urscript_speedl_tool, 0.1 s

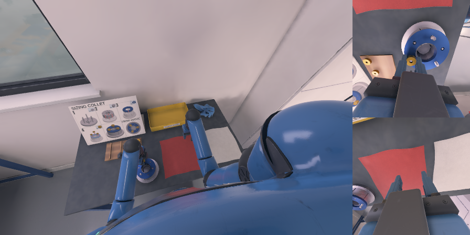R 86 759 396, -1 100 0, 97 1 24, 54. L -207 790 240, 0 100 0, -3 0 -100, 25. Base. Camera 876, 0 81 58, 100 0 0

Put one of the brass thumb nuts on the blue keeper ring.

speedl(in_tool([0.000, 0.000, 0.000, 0.00, 0.00, 0.00]), a=5) # right
rq_move(109) # right
speedl(in_tool([0.000, 0.000, 0.000, 0.00, 0.00, 1.39]), a=5) # left
rq_move(198) # left
set_base([0.000, 0.000, 0.00])
